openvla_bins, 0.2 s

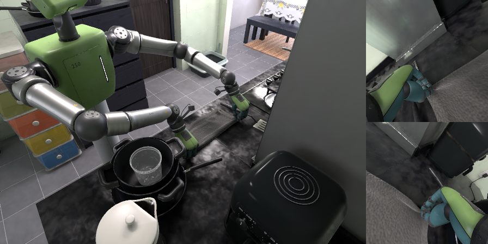R 36 143 976, 3 72 69, 66 50 -55, 0, tips 16 35 124, 22 49 125, 7 49 126, -13 47 122, -28 49 110. L 291 -20 1135, 3 73 68, -68 -49 55, 0, tips 14 -37 125, 19 -54 126, 3 -51 126, -13 -47 122, -27 -49 109. Camera 1659, -3 -72 -69

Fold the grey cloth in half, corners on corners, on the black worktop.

128 126 126 128 128 128 0 128 128 128 128 128 128 128 128 128 128 128 128 128 128 128 127 126 126 128 128 128 0 128 128 128 128 128 128 128 128 128 128 128 128 128 128 128
